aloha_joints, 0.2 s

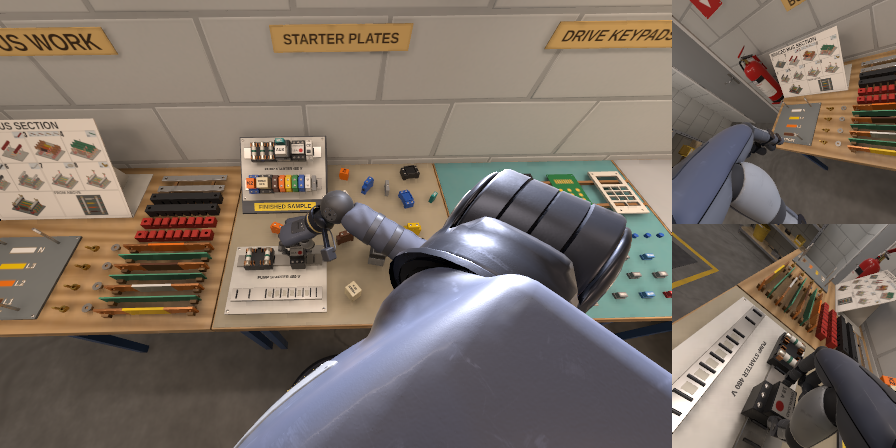R joints -9 24 -7 111 44 -65 -37, 410 -200 63, 4 0 -100, 68 74 3, 20, tips 14 23 124, 15 71 125, 6 45 62, -10 43 56, -22 41 51. L joints 43 60 -11 118 62 -101 30, 490 360 432, 0 0 -100, -100 0 0, 96, tips 15 12 123, 21 -106 124, 4 -106 125, -13 -107 122, -28 -104 102. Torso joints 910. Base. Head -44 57. Camera 95 -46 728, 39 -37 -84, -69 -72 0
[0.754, 1.048, -0.183, 2.055, 1.081, -1.758, 0.516, 1.00, 0.015, 0.012, 0.123, 0.021, -0.106, 0.124, 0.004, -0.106, 0.125, -0.013, -0.107, 0.122, -0.028, -0.104, 0.102, -0.148, 0.423, -0.115, 1.935, 0.767, -1.142, -0.639, 0.20, 0.014, 0.023, 0.124, 0.015, 0.071, 0.125, 0.006, 0.045, 0.062, -0.010, 0.043, 0.056, -0.022, 0.041, 0.051, 0.910, 0.000, 0.000, 0.000, -0.768, 1.003]

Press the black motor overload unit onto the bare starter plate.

[0.774, 1.037, -0.201, 2.042, 1.073, -1.765, 0.513, 1.00, 0.015, 0.012, 0.123, 0.021, -0.106, 0.124, 0.004, -0.106, 0.125, -0.013, -0.107, 0.122, -0.028, -0.104, 0.102, -0.149, 0.418, -0.124, 1.889, 0.772, -1.124, -0.662, 0.05, 0.019, 0.062, 0.109, 0.021, 0.032, 0.109, 0.006, 0.045, 0.062, -0.010, 0.043, 0.056, -0.021, 0.041, 0.052, 0.909, 0.000, 0.000, 0.000, -0.768, 1.003]
